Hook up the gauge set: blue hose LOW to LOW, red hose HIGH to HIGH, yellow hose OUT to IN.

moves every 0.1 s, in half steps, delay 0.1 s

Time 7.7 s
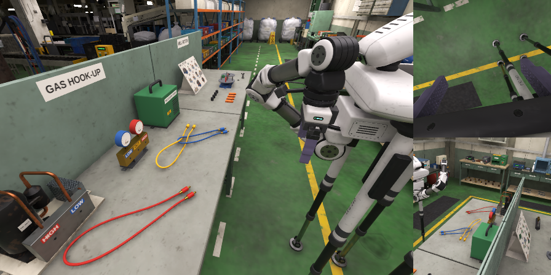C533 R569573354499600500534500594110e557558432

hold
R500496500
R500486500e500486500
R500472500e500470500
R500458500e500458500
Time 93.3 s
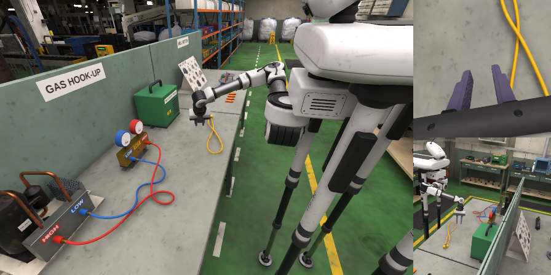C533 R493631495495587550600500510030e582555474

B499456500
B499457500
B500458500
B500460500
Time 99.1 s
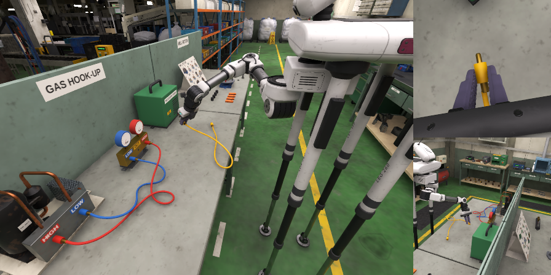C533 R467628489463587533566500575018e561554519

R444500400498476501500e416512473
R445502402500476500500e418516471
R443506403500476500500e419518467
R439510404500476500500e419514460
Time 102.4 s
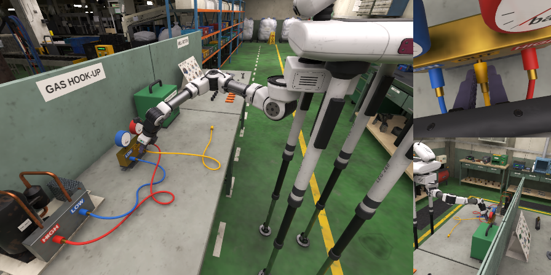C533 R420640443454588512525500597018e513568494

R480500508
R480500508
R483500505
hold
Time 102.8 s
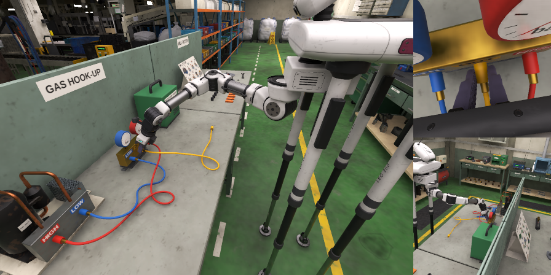C533 R419640443454588512525500597018e513568494

hold
R495500504
R504498501
R506498500
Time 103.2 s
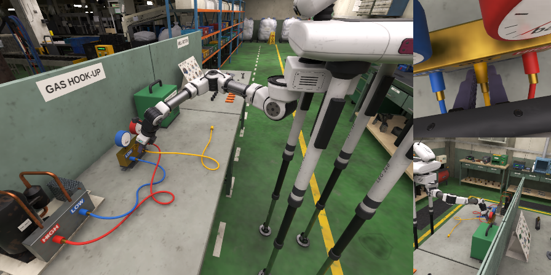C533 R419640443453588512525500597018e513568494

R506498500
hold
hold
R502498499500500500500
hold
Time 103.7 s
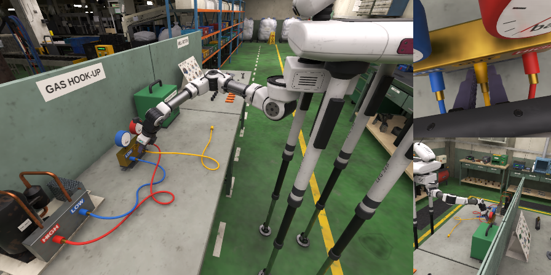C533 R419640443452587512525500597018e513568494

hold
hold
R500500500
hold
hold
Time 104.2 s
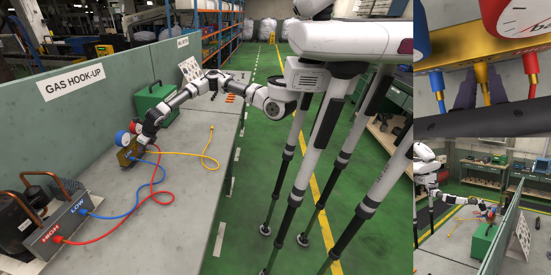C533 R419640443452587512525500597018e513568494

hold
R500500500500500500512
hold
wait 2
R506496500
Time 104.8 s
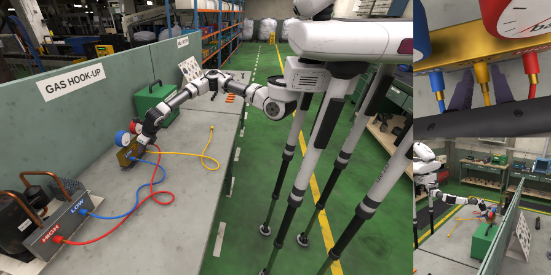C533 R419640443452587512525500597030e513568494

R527478498500502500500
R549460502500506500500
R571450514500514500500
R585452530500522500500
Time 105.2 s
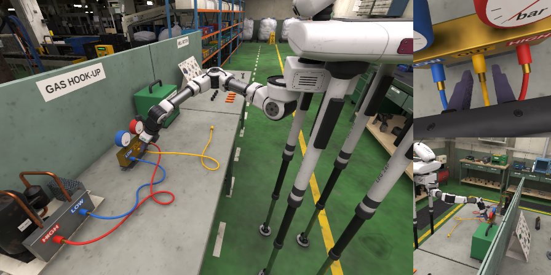C533 R424636443452587513527500596030e516564496

R592458547500528500500
R594468559502534499500
R593476565502538499500
R591484570499540498500
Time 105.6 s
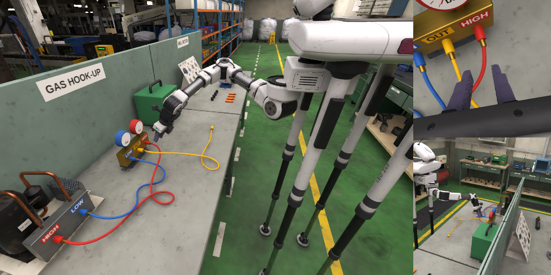C533 R443627452455586522545500589030e529555505

R589488577499540498500e572484536
R588492582499542498500
R588496582499544498500
R586500582502544499500
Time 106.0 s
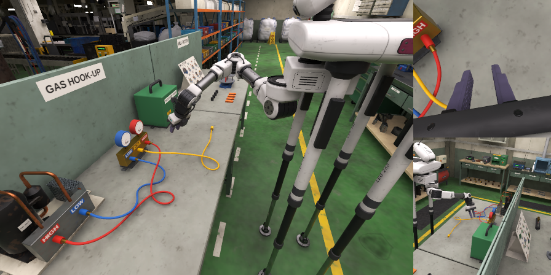C533 R462624468463587534569501573030e544551512

R586504582502544499500
R586508582499542498500
R586512580499542498500
R585516578500542500500e578502514
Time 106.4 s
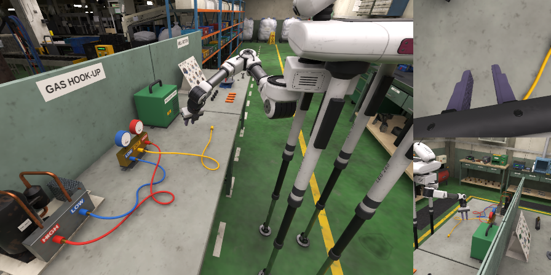C533 R481624485476587544588501548030e560548517

R584524577502540499500e575510512
R584532575501540497500
R580540569499538498500
R573544561500532500500
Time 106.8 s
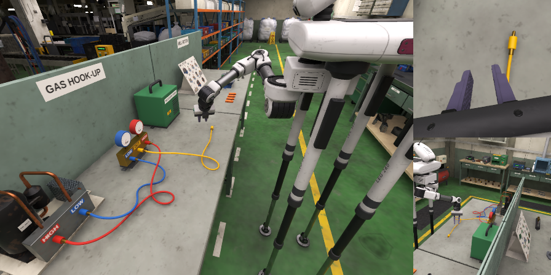C533 R501630503492587549599500516030e580551520

R558542545500524500500
R539536530500518500500
R519520515
R506506506
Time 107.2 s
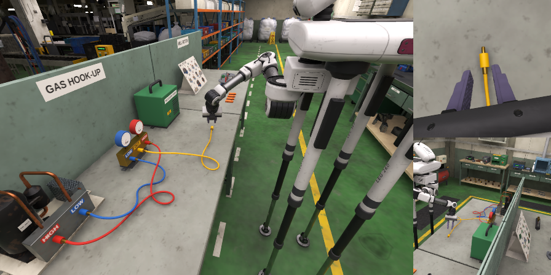C533 R511638512500587549600500500030e587553520

hold
hold
R497510511500506500496
R496520522500514500500
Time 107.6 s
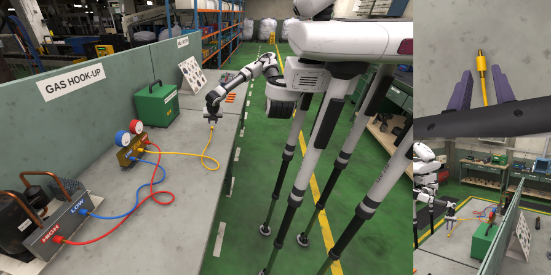C533 R512639513500587550600500499030e587554520

R497532524500514500500
R497542518500510500500
R497544509
R499540503
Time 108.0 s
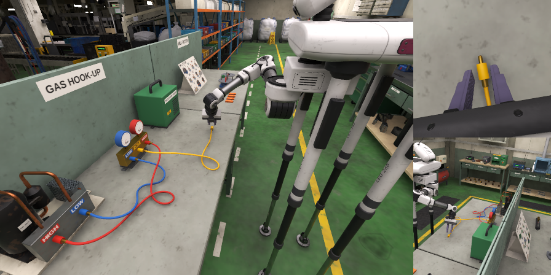C533 R512645517505587549599500490026e585558521

R500532500e493526504
R502522499e497522503
R500512500
hold
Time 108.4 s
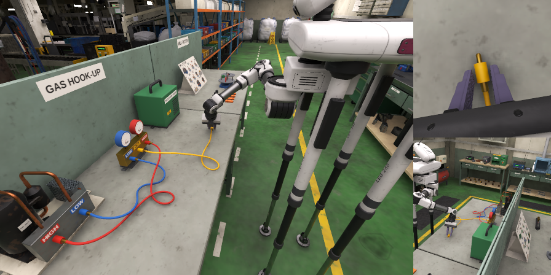C533 R511652517505587549599500489026e583563523

hold
hold
R500500500500500500474
hold
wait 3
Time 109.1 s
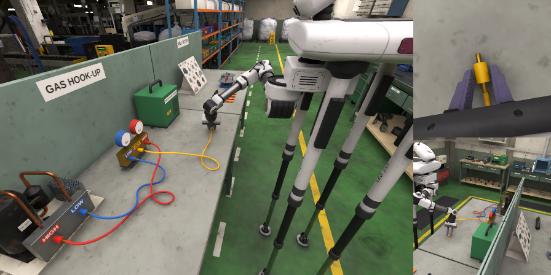C533 R511653517505587549599500490020e583564523

hold
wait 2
R496476501500494500500
R492450502500488500500
R485424505500478500500
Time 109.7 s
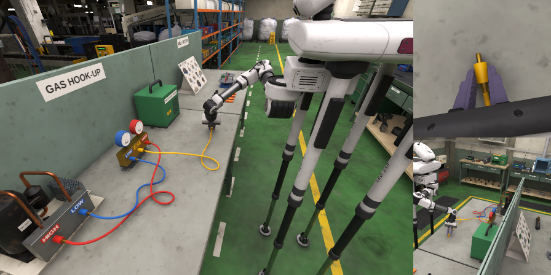C533 R511650518503587550600500493018e584560522

R477412507500466500500
R466422511500456500500
R456444514500448500500e531470486
R444468515500444500500e519492494
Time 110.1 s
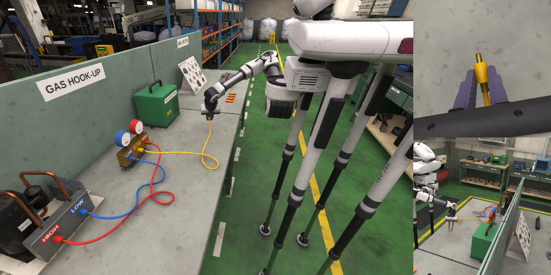C533 R506635519493587549599500515018e589550519

R436484516500442500500
R430494517501442502500
R426502517501442502500
R421506516500444500500
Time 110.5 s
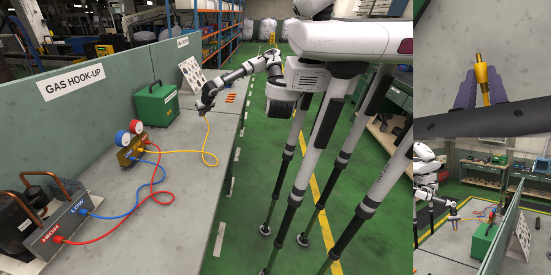C533 R493630522473587542584500554018e592549519

R417510515500444500500
R410516515498444501500
R407524518499444503500
R406530521501452502500
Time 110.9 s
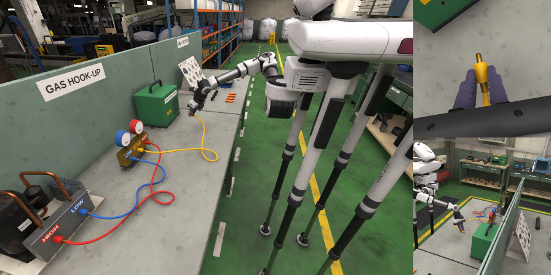C533 R475632526459587527555500583018e585554520

R412536519500462500500
R431534513500472500500
R453528510500482500500
R476516505
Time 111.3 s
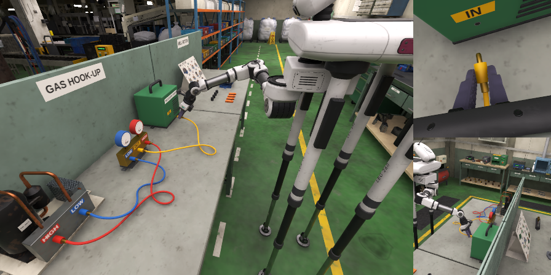C533 R457638529452587514529500596018e572563522

hold
hold
R500500500
hold
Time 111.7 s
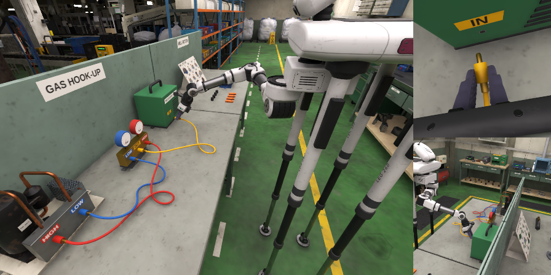C533 R454640530452587513526500597018e570566522

hold
R497498509499498498500
R493498519
R487498519499498498500
R482498516
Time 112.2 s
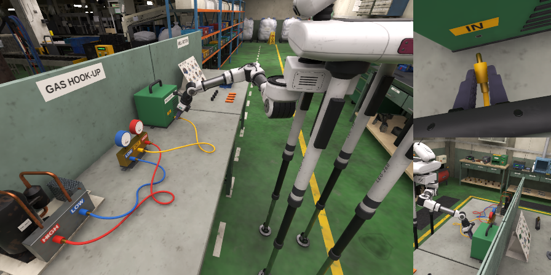C533 R453640533453587512525500597018e569566522

R480498510
R481500508
R483500505
R485500505
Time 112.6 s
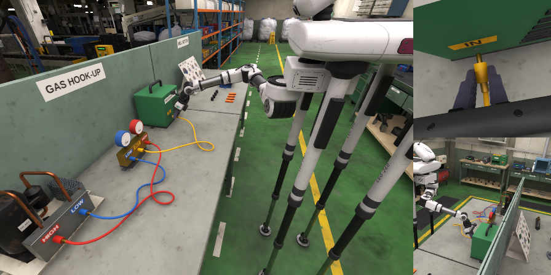C533 R449640535453587512524500597018e565568522

R487500504
R488500502
R492500502
R494500502
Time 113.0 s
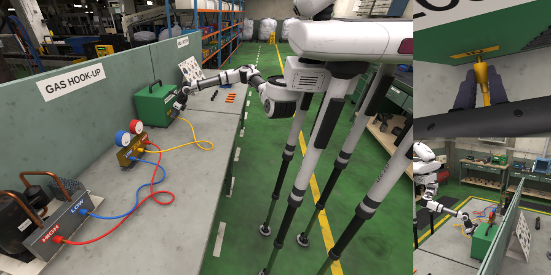C533 R446640535453588512525500597018e562568522

hold
hold
R490500503
R487500504
R483500505
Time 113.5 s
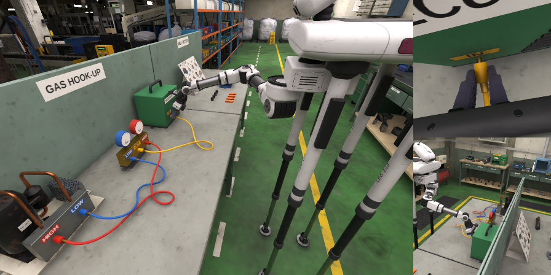C533 R445640536453588512525500597018e561569521

R485500505
R481500506
R478500505
R478500505
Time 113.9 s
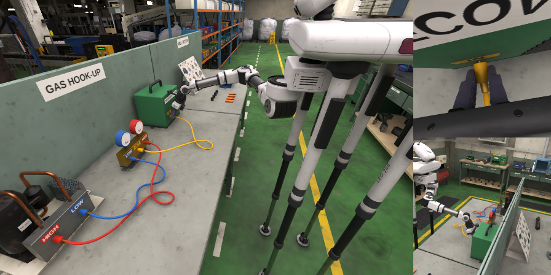C533 R444640536454588511525500597018e559569521

R483500505
hold
hold
R494500502
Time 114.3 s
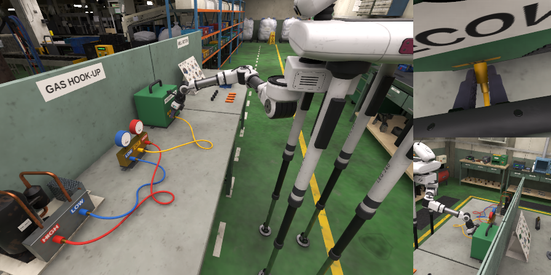C533 R444640536455588511525501597018e558569521

R504500499
R506500498
hold
hold
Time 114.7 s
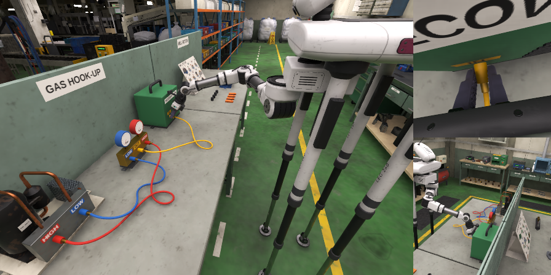C533 R444640536453587512525500597018e560569521

R502498499500500500500
hold
R502498499
hold
R500500500
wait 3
R500500500500500500512
hold
hold
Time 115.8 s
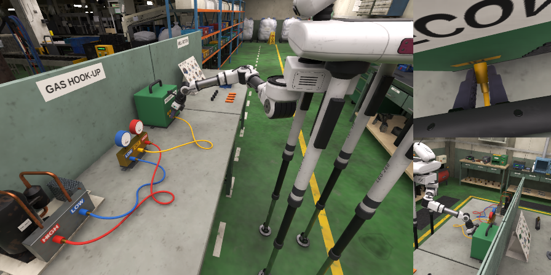C533 R444640536453587512525500597018e560569521

hold
hold
hold
R506496498
R522480495
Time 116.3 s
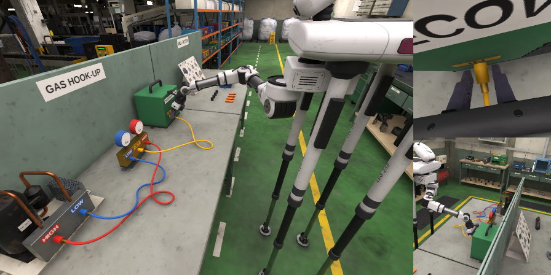C533 R444640536453587512525500597030e560569521

R539460492
R557442487
R566432482
R570430483501498502500
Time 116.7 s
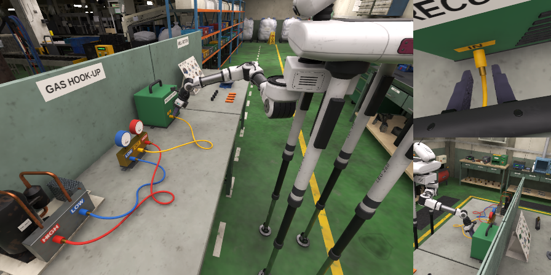C533 R451633534452587512525500597030e568563522

R572430482
R574432481
R570438483
R557450487
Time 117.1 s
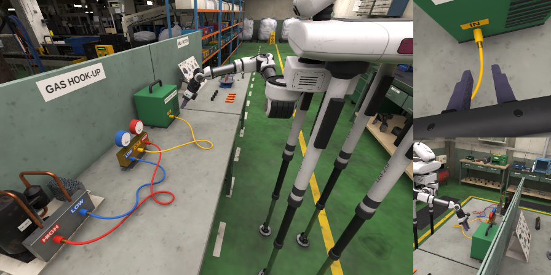C533 R467618530452587513524500597030e585553520

R541466490
R521482494
hold
hold
